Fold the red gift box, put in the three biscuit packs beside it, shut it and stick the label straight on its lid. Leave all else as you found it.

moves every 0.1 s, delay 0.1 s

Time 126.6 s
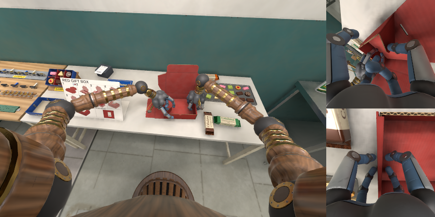C555 R559699399501600500430500571043t500468679i531499679m503531679r468500679e618623313 L514684385571571499429571501034t500539678i589500679m500485679r526500614e380614329 E505555

L514501481
Rm499510504 L510502480
Ri506507503m498510504 L507501483
hold
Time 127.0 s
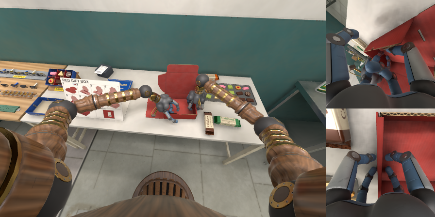C555 R559699399501600500430500571044t500468679i531500679m503532679r468500679e618624313 L520684377571571499429571501028t500533680i589500679m500485679r526500614e381615329 E505555

Rm498510504 L500501501
Rm497510504 L495500514
Ri507507504 L489498524e501495504
Rm496510504 L482498525e497494502
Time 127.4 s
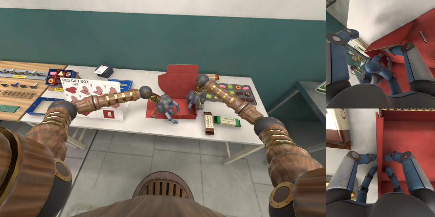C555 R559700399501600500430500571044t500468679i531500678m502532678r468500679e618624313 L520684378571571499429571501028t500533679i589500679m500485679r526500614e381616329 E505555

Ri508507504 L476498521
L471499516
Rm495509505 L468499510
Ri509507504 L468500502e482498486
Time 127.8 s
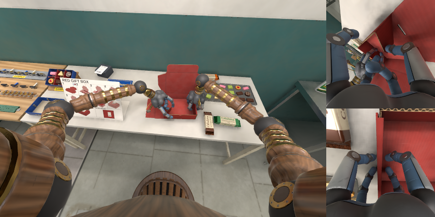C555 R559700398501600500430500571044t500468679i531500678m502532678r468500679e618624313 L509683387571571499429571501028t500533679i589500679m500485679r526500614e378614327 E505555

Rm494509505 L470500497e481497486
L475501493e483499485
Rm493510505 L479499492500500501500e486498488
Ri510507505 L478491497500500504500e486486496
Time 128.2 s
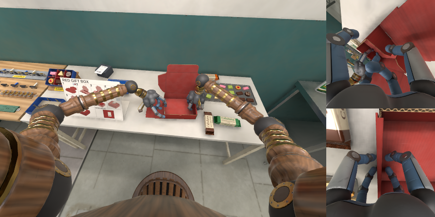C555 R559699399501600500430500571044t500468679i530500678m502532678r468500679e618624313 L496683387571570499430571501028t500533680i589500679m500485679r526500614e369613320 E505555

L472486504500500509500e487472506
Rm492510505 L462489510500501517500e490457517
Ri511507505 L457499512500501523500e497451524
L458512513500500525500e505457526
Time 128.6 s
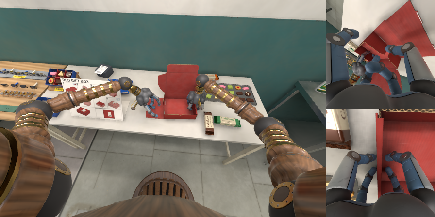C555 R559699399501600501429500571044t500468679i530500678m502532678r468500679e618624313 L482679388560580500420560501028t500533679i589500679m500485679r526500614e363602321 E505555

Ri512508505m492510505 L466522512500500522500e511471523
Rm491510505 L482528507500500513500e513493515
Ri513508505 L497526502
L502516500
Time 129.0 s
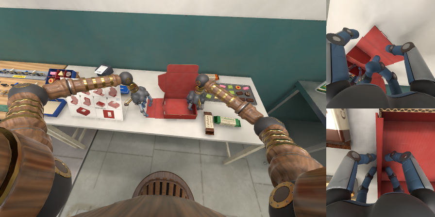C555 R559699399501600500429500571043t500468679i530500678m502531679r468500679e618624313 L467688392536593500407536501028t500533679i589500679m500485679r526500614e365590329 E505555

Rm490511505 L501505499500500501500
Ri514508505
Rm489511505
L502502500
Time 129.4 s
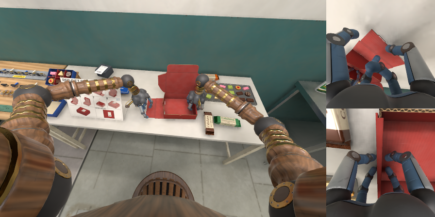C555 R559699399501600501429500571043t500468679i530500678m502531679r468500679e618624313 L467692392534594499406535501028t500533679i589500679m500485679r526500614e367592330 E505555

Ri515508505 L502507501
Rm488511505 L502511500
L503512500
Ri515508505 L505510500
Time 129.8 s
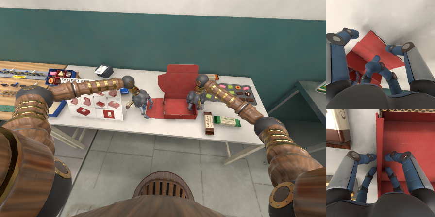C555 R559699399501600501429500571043t500468679i531500678m502531679r468500679e618624313 L467695392534594499406534501028t500533679i589500679m500485679r526500614e368594330 E505555

Ri515507505m488512505 L508507500
L509503500
Rm488512505 L510502500
Ri514504506m488513505 L511501500e507500506
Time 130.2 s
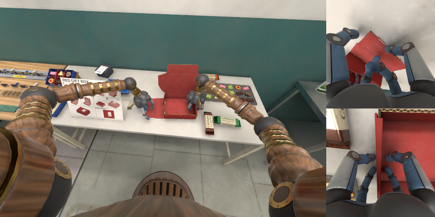C555 R559699399501600500429500571043t500468679i532503678m501531679r468500679e618624313 L469697392534594499406534501027t500532679i589500679m500485679r526500614e370596331 E505555

L511499499
Ri514503506 L510496499
L510493499
Ri515502506m488514505 L509489499
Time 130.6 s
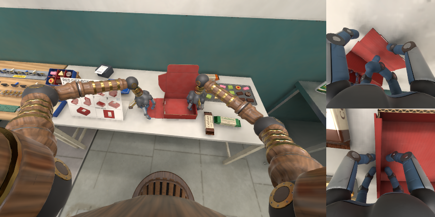C555 R559699399501600500429500571043t500468679i532502678m500531679r468500679e618623313 L472696392533594500406533501034t500539681i589500679m500485679r526500614e371594333 E505555

L509485499
Ri515501506 L510483499
Rm493514505 L512482499
L515482499e504492506
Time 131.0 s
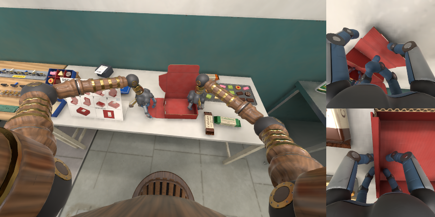C555 R560699399501600501430500571044t500468679i532502678m490532678r468500679e618623313 L474691392533594500406533501036t500540682i589500679m500485679r526500614e371592333 E505555

Ri515500506m500512505 L515485499e507490509
Rm503511505 L510488500e505494506
Ri515499506m505511505 L493492500e495497497
Ri515498506m507511505 L477499500
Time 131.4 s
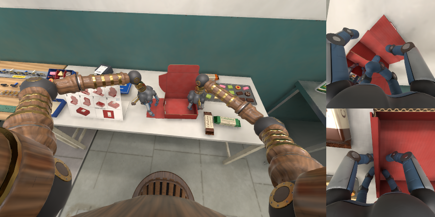C555 R559699399501600501430500572045t500468679i532502679m486534679r468500679e618623312 L479684392534594500406534501028t500533680i589500679m500485679r526500614e372588336 E505555

Rm509510505 L470513500
Rm510510505 L473521500
Ri514497506m512510505 L485514500
Rm513509505
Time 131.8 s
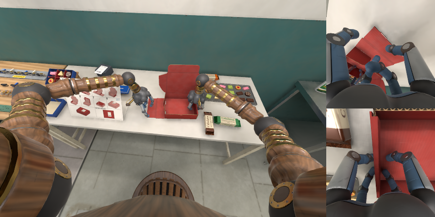C555 R560699399501600501431500572045t500468679i532502679m487533679r468500679e618623313 L468688392535594499406535501028t500533680i589500679m500485679r526500614e367591330 E505555

Ri514497506m515509505 L502500499
Ri514497506m515509505
Ri513496506m515509504
Rm514508503 L501500500
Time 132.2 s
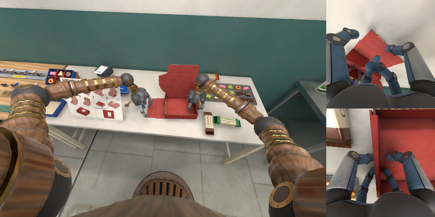C555 R560699399501600501431500572045t500468679i533501679m493533679r468500679e618623312 L466689391534594499406534501028t500533680i589500679m500485679r526500614e366591329 E505555

Rm515508503 L504508500
Ri512496505m516508502 L508518500e510510505
Rm514507502 L509520500e511510506
L507515500
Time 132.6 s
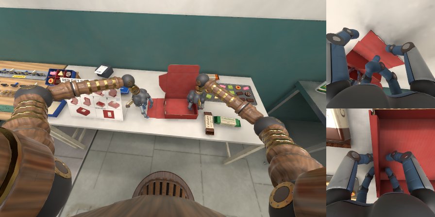C555 R560699399501600501431500572045t500468679i532501679m501533679r468500679e618623313 L468693392535594499406535501028t500533680i589500679m500485679r526500614e368593330 E505555

L507508499
Ri513495506m508506503 L508504499
L509502500
Rm506506503 L512502499
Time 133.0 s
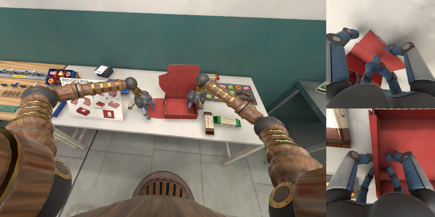C555 R559699399501600501431500572045t500468679i532501679m506533679r468500679e618623313 L471697392534594499406534501027t500532679i589500679m500485679r526500614e370595331 E505555

Rm505506503 L513500499
Rt500500499i514496505r500500499 L512498499
Rm503505503 L511496499
L510493499500500498500
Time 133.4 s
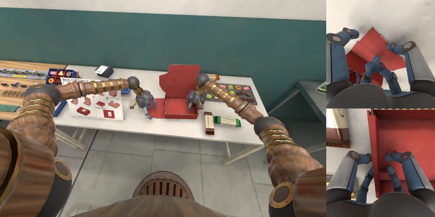C555 R560699399501600501431500572045t500468679i531500679m507533679r468500679e618623313 L474696392533595500405533501034t500539681i589500679m500485679r526500614e373595333 E505555

Rm502505503 L509488499
Rt500501500i515497506m501505503r501501500 L509484499e500494502
Rm500505503 L511482499e501491504
Rm499505503 L514480499
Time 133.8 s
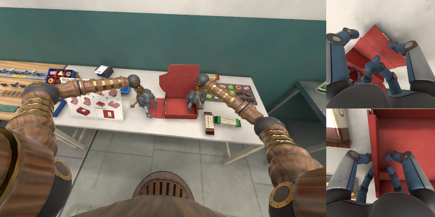C555 R560699399501600501430500572045t500467679i531499679m507532679r468499679e618623312 L475692392533595500405533501040t500545683i589500679m500485679r526500614e373592334 E505555

Rm498505503 L518482499
Rt500501500 L520486499
Rm497505503 L509491499
Rt500502499m496505503 L492496499
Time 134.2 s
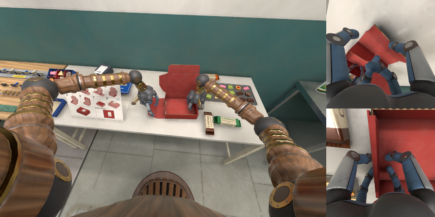C555 R560699399501600501430500572045t500468679i531500679m507532679r468500679e618624312 L479684392532595500405532500040t500545683i589500679m500485679r526500614e374588337 E505555

Rm495505503 L477508500e483506485
Ri516497506m494504503r502501500 L469519500e484511483
Rm493504503 L477519499e491512488
Rt500501500i517497506m493503503 Le498506496
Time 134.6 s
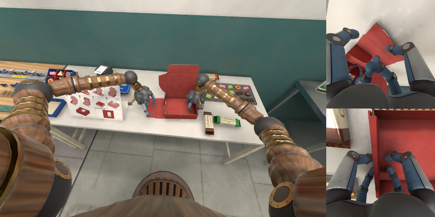C555 R559699399500600501430499572045t500469679i531500679m507533679r468500679e618624312 L471687392534594499406534501028t500533680i589500679m500485679r526500614e368590331 E505555

Rm492503503r502501499
Rm491503503
Rm490503503
Ri518497506m489503503
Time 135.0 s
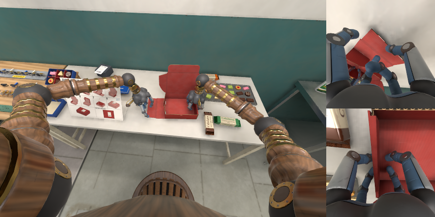C555 R559699399501600501430499571045t500468679i531500679m506533679r468500679e618624312 L469689392534594499406534501028t500533680i589500679m500485679r526500614e367591330 E505555

Rm488503503 L500503500
L499513500
Rm487503503 L499520500
Ri519497506m486504502 L501518499
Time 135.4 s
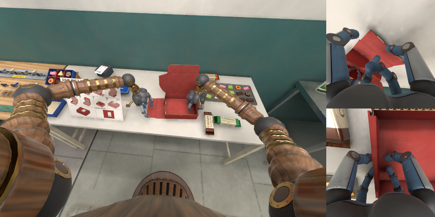C555 R559699399501600501430500571044t500468679i531500678m504532679r468500679e618624312 L468692392534594499406534501028t500533680i589500679m500485679r526500614e367592330 E505555

Rm487504502 L504511499e506505503
L508505499e507501506
Ri520497506m490505502 L510502500
Rm492506503r502502499 L511501500
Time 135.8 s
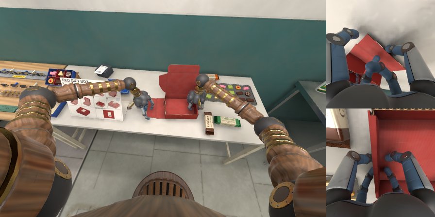C555 R559699399501600501430500571042t500468679i531500678m498530678r468500679e618623312 L469697392534594499406534501028t500533679i589500679m500485679r526500614e369595330 E505555

L510500500
Ri520497507m495507503 L509498499
Rm496507503r502501499 L508495499
Rm497508503 L508493499
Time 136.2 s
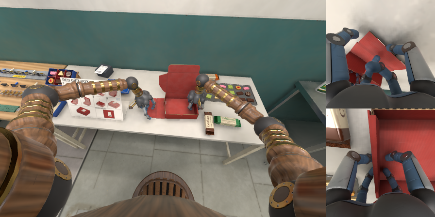C555 R560699399501600501430500572042t500468679i531500678m492530678r468500679e618623313 L472696392533594500406533501033t500537681i589500679m500485679r526500614e371595332 E505555

Rm499508504 L509490499
Rm501508504 L512484499
Rm503508504 L515480499
Rt500500499i520496508m504509504 L520480499e508492509
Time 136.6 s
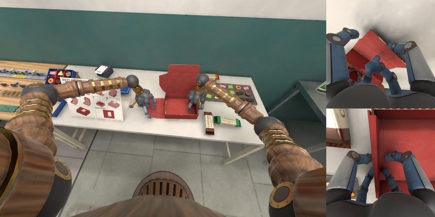C555 R560699399501600501430500572042t500468679i532500678m490530678r468500679e618623312 L474692392533594500406533501036t500541682i589500679m500485679r526500614e371593333 E505555

Rm506509504 L525481499e511492511
Ri520496508m507509504 L529485498e514496512
Rm508509505 L531491498e516502511
Rt500499500i518496507m512508504r501501500 L529496499e516504510
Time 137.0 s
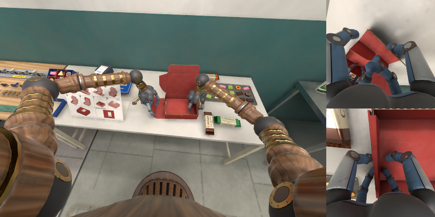C555 R560699399501600501431501572043t500468678i532501678m491531678r469500678e618623313 L482683392533594500406533501032t500537681i589500679m500485679r526500614e375588338 E505555

Rt500501500i501498501m509498500r504500499 L517499500
Rt500500501i502499502m505501501r499499501 L489503500
Ri502499502m506502501 L466507500
Rm507503502 L461513500e478505482
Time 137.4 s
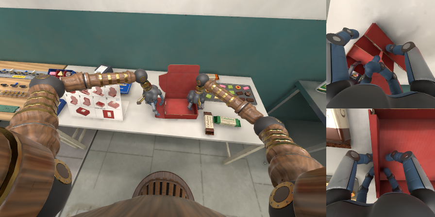C555 R559699399501600500431500572042t500468678i532500678m495530678r469500678e617623312 L485683391533594499406533501030t500535680i589500679m500485679r526500614e376588339 E505555

Rm507504502 L469517500
Rm508505503 L479520500500500501500
Ri505498504m508505503 L488518500500500502500
Rm508506503r500501499 L495510500
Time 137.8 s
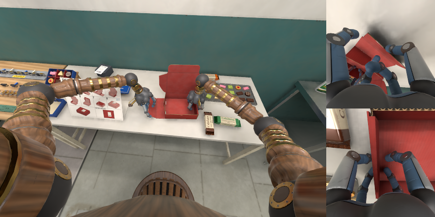C555 R559700399501600500430501572042t500468679i530501677m497529677r468499679e618623313 L472690392534594500406534501028t500533680i589500679m500485679r526500614e370592332 E505555

Rm508506503 L499503500
Ri506498505m507507504
hold
Ri507498505m505508504r501501500 L502498499
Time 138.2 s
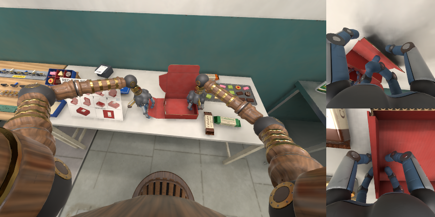C555 R559700399501600500430501572042t500468679i530501678m501530678r467500679e618623313 L470693392533594500406533501028t500533680i589500679m500485679r526500614e369593331 E505555

L504493499500500499500
Rt500501499m503508504 L507491500
Ri508498505m502509504 L509494500
Ri509497505m501509504r502502499 L511496499
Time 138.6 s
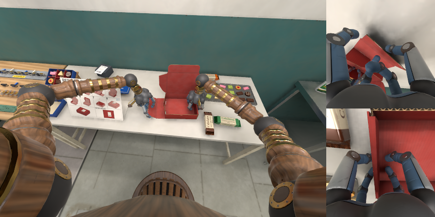C555 R559700399501600500430500572042t500468679i530500678m503530678r467500679e618623313 L472690392534594500406534501028t500533680i589500679m500485679r526500614e369592332 E505555

Rm500509505r502502500 L512494500e506496506
Rt500502500i510497506m500510505 L513491500e506495507
Rm499510505 L513490499e506497506
Rm498511505r502502499 L512490499e506497506
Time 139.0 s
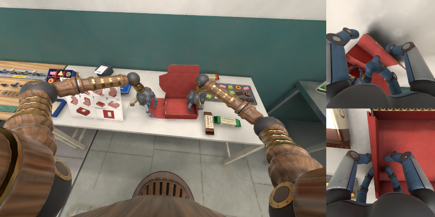C555 R559699399501600500430500572042t500468679i530500678m503530678r467500679e618623313 L477687392534594500406534501029t500534680i589500679m500485679r526500614e372590334 E505555

Rt500502499i511497506 L513490500e508497507
Rm497511505r503501499 L515492500e509496508
Ri512496506m497512505 L517494500
Ri513496506m496512505 L518496500
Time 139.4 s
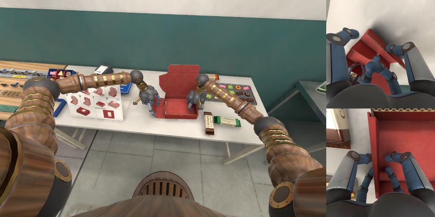C555 R559699399501600500430500572042t500468679i529501678m503530678r467500679e618623313 L482683392534594500406534501029t500534680i589500679m500485679r526500614e374589337 E505555

L519498499
Ri514496506m495513505 L519500499
Rm494513505 L517502500
Ri515495506m494514505r503501498 L509503500
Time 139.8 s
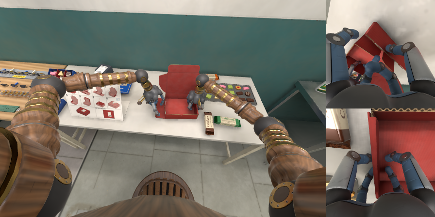C555 R559699399501600500430500572042t500468679i529501678m503530678r468500679e618623313 L490683392534594500406534501029t500534680i589500679m500485679r526500614e379589340 E505555

Rm493514505r504501498 L487502500e490499494
Ri516495506 L466502500e477498485
Rm492515506 L458508500e474504480
Ri517495506m491515506 L462516500e479506482
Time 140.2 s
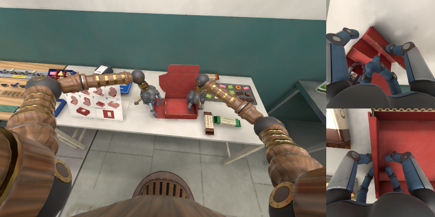C555 R559700399501600500430500572042t500468679i530501678m503530678r468500679e617624313 L481684392534594500406534501029t500534680i589500679m500485679r526500614e375589338 E505555

L473520500500500501500
Rm490516506 L484518501
Ri518494507 L494511500
Ri519494507m489516506 L499503499500500501500
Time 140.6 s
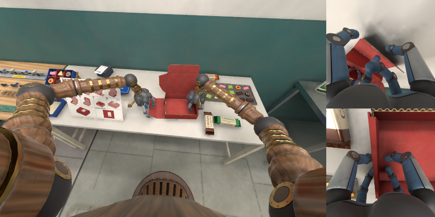C555 R559699399501600501430500571042t500468679i530501678m502530678r468500679e618623313 L471692392534594500406534501028t500533680i589500679m500485679r526500614e369592332 E505555

Rm490516506
Rt500502499
Ri519494507 L503502500
Ri519494506m493515505 L508509500500500502500
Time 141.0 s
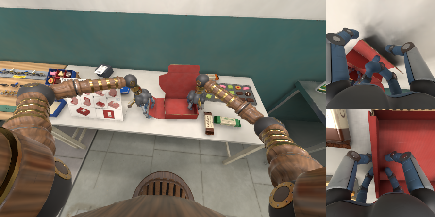C555 R559699399501600501430500572045t500468679i531500679m498533679r468500679e618624312 L470692392533594500406533501028t500533680i589500679m500485679r526500614e369592332 E505555

Ri520494506m494514505 L515513499
Rr504502499 L523512499500499502500
Rm495514505 L527509500e523505515
Rt500502499i520494506r503502499 L527504499500500500500
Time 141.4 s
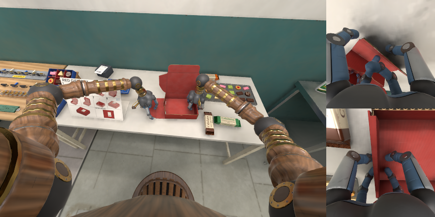C555 R559699399501600501430500572045t500468679i531500678m498533679r469500679e618624312 L478697391531595500405531500028t500533680i589500679m500485679r526500614e375595335 E505555

Rm495513506 L523499499500500497500
Rm495513505 L519495499500500494500
Rm496513505 L515489500500500493500
Ri520494506 L513479500500500494500
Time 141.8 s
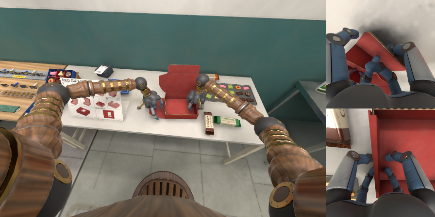C555 R559699399501600501430500572044t500469678i531500678m499533679r469500679e618624312 L487696391535594499406535500031t500536681i589500679m500485679r526500614e380597337 E505555

Ri520494507r502503499 L516472499500500496500e499491503
L522472499501500499500e508485511
Rm497513506r501503499 L527476499500500503500
Rt500501500i521494507 L531483499500500508500
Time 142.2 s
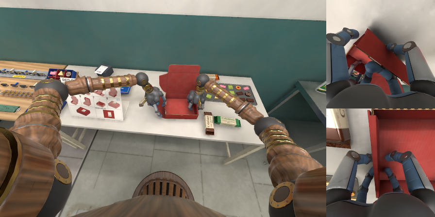C555 R560699399501600501430500572044t500469679i531500678m499533679r469500679e618624312 L494685391538593500407538500034t500539681i589500679m500485679r526500614e380593339 E505555

Rm497512506 L531490500500501512500
L527496500500501513500
Rm497512505 L521499500500500511500e540485521
Rm497512505 L513499500500500506500
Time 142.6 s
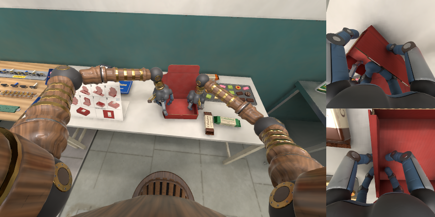C555 R559699399501600501430499572044t500469679i532500679m499532679r469500678e618624312 L504681391521598499402521501032t500537681i589500679m500485679r526500613e395585350 E505555

Rr501502500 L503499500500500500500r499501500
Rm498512505 L490497500500500493500
L479490500500500488500
Rt500500499r500502500 L468478500500500486500
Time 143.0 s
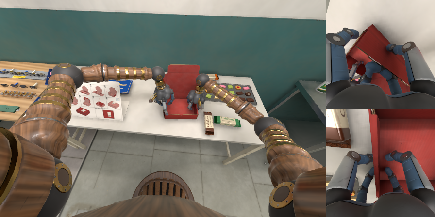C555 R559699399500600501430499572044t500469679i532500679m500532679r469500679e617623312 L502680391523597499403523501032t500536681i589500679m500485679r525500613e397583351 E505555

Rm498511505 L462469499500499486500r501499500e444501468
Rr500501500 L459468494501496489500r501499500e445496465
L464472491501494493500e455496468
Rt500500501i520495507 L480485493500496496500e477499482
